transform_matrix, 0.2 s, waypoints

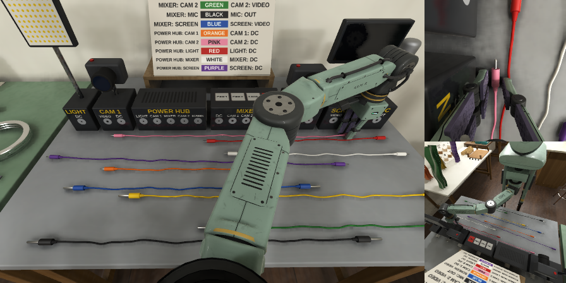R 748 -457 843, 7 -4 -100, -99 -9 -7, 20. Base. Head 0 46. Camera 236 0 1322, 70 0 -72, 0 -100 0
matrix: 0.084 -0.994 0.069 0.748 -0.995 -0.087 -0.044 -0.457 0.049 -0.065 -0.997 0.843; gripper: 0.020
base: 0.000 0.000 0.000
head: -0.001 0.801

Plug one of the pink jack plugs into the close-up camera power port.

matrix: 0.084 -0.994 0.070 0.748 -0.995 -0.087 -0.043 -0.457 0.049 -0.066 -0.997 0.841; gripper: 0.000
base: 0.000 0.000 0.001
head: -0.013 0.788
